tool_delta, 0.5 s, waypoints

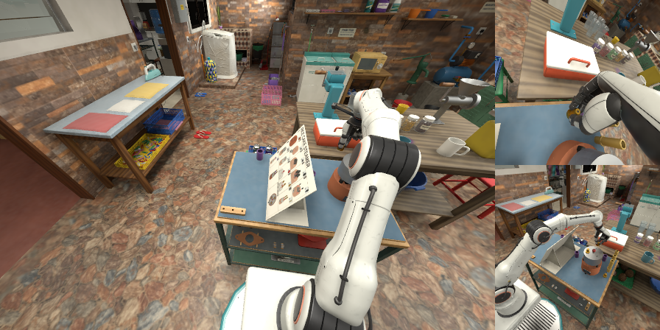R 512 550 711, -10 99 -10, 66 14 74, 9, tips 21 50 176, 34 78 178, 8 82 177, -14 60 80, -31 59 72. Base. Camera 730, 0 71 71, 100 0 0

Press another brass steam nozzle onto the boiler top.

R434428426502503522491t503518494i498491496m500490495r499500500l501500500 B500500500
